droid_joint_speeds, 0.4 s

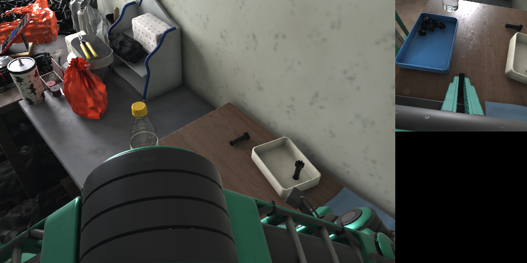R joints -6 42 11 96 -44 54 95, 731 260 17, -43 42 -80, 71 71 -1, 13. Camera 636 -154 720, -7 71 -70, 99 10 0

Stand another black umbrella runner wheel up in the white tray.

[-0.07, -0.16, 0.01, -0.03, 0.03, 0.05, -0.04, 1.00]
